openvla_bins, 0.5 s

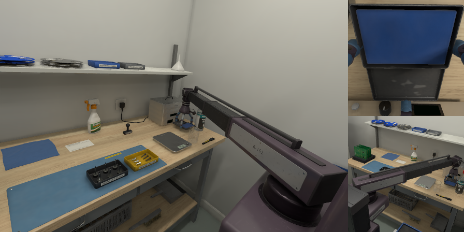R 70 57 1352, -13 93 34, -95 -2 -30, 124, tips 0 -70 148, 60 36 148, -60 35 148. Camera 549, 13 -93 -34

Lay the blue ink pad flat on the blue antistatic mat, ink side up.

132 100 118 128 128 128 196 128 128 128 128 128 128 128 128 128
